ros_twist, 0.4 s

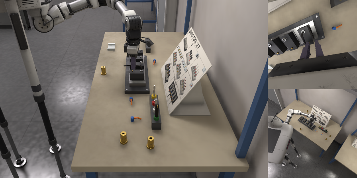R 589 -405 998, 0 0 -100, -55 -83 0, 19. Base. Camera 122 -1378 1610, 35 74 -57, 90 -44 0

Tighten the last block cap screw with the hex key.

twist: {linear: {x: 0.069, y: 0.026, z: 0.018}, angular: {x: 0.00, y: 0.00, z: 0.00}}
gripper: {position: 0.019}
cmd_vel: {linear: {x: 0.000, y: 0.000}, angular: {z: 0.000}}
